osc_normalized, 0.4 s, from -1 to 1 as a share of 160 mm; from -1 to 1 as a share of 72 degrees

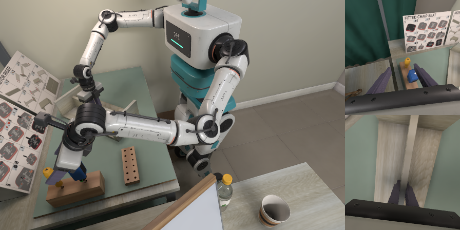R 540 -204 810, 0 0 -100, -83 -55 0, 16. L 709 256 1041, 56 -34 -75, -39 -91 13, 80. Base. Camera 540 703 1534, -33 -65 -69, -88 48 -4

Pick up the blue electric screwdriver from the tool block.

[0.000, 0.000, 0.000, 0.000, 0.000, 0.000, 1.00, -0.056, -0.229, 0.067, 0.096, 0.176, 0.042, -0.25, 0.000, 0.000, 0.000]
